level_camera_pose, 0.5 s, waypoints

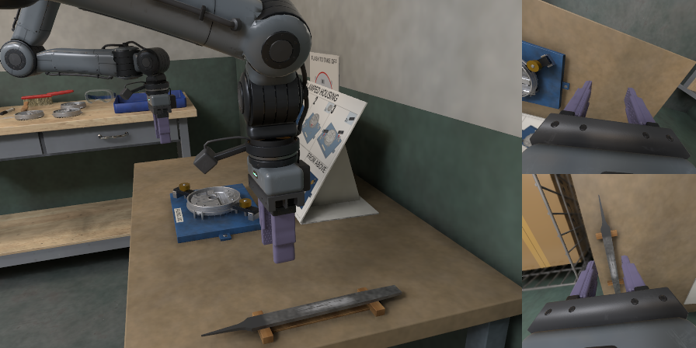R 10 292 523, 1 100 0, -28 0 96, 44. L -294 290 1168, 0 100 0, -39 1 92, 60. Base. Camera 431, -2 34 94, 100 5 0
R502573381501600500472500596044 L427573542500600500461501592060 B500500500

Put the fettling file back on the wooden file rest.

R501571380501600501472500596044 L427572542500600500461500592060
